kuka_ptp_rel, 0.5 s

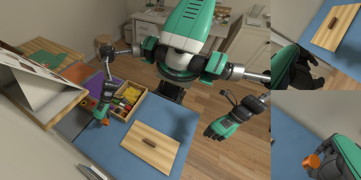R joints 107 52 -84 100 62 -74 54, 633 -201 896, 0 -2 -100, 100 -5 1, 18, tips 16 24 124, 15 69 125, 6 45 63, -10 42 56, -22 41 51. L joints 95 103 -65 134 101 -61 2, 423 298 926, 1 -1 -100, -86 50 -1, 18, tips 15 -24 124, 15 -70 126, 7 -43 74, -10 -40 66, -22 -39 59. Torso joints 139. Base. Camera 794 120 1534, -53 -35 -77, -52 85 -3

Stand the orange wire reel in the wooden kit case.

R: PTP_REL {A1 -3.38, A2 14.58, A3 2.82, A4 16.13, A5 21.64, A6 12.27, A7 -39.74}
R: GRIP(2.3)
L: PTP_REL {A1 0.07, A2 -0.02, A3 0.09, A4 -0.01, A5 0.05, A6 -0.10, A7 0.03}
L: GRIP(18.0)
